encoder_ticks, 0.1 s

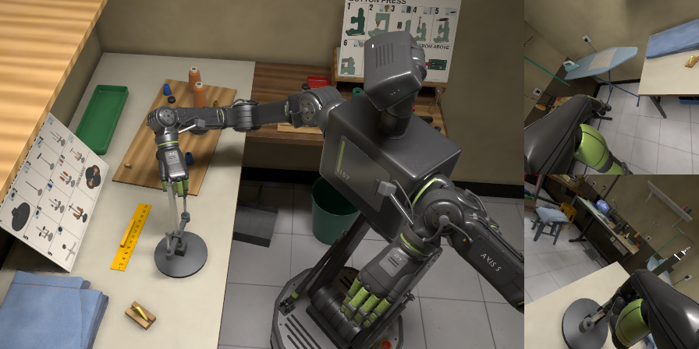R joints 14 51 11 95 99 -94 -61, 411 -348 192, 10 24 -96, 31 92 26, 0, tips 22 45 81, 18 45 123, 6 44 75, -10 40 66, -22 39 60. L joints 124 70 -75 129 98 -100 60, 340 258 447, 0 -1 -100, -100 0 0, 96, tips 15 12 123, 21 -106 124, 4 -106 125, -13 -107 122, -28 -104 102. Torso joints 468. Base. Camera 793 489 1311, -41 -52 -75, -80 60 2
2203,2623,2175,3134,3180,983,1349,0,22,45,81,18,45,123,6,44,75,-10,40,66,-22,39,60,3460,2848,1200,3519,3160,907,2729,96,15,12,123,21,-106,124,4,-106,125,-13,-107,122,-28,-104,102,468,0,0,2048

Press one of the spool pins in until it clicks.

2209,2633,2182,3147,3191,975,1371,0,21,45,81,17,52,125,6,44,75,-10,40,67,-22,39,60,3461,2848,1200,3518,3161,907,2728,96,15,12,123,21,-106,124,4,-106,125,-13,-107,122,-28,-104,102,468,0,0,2048
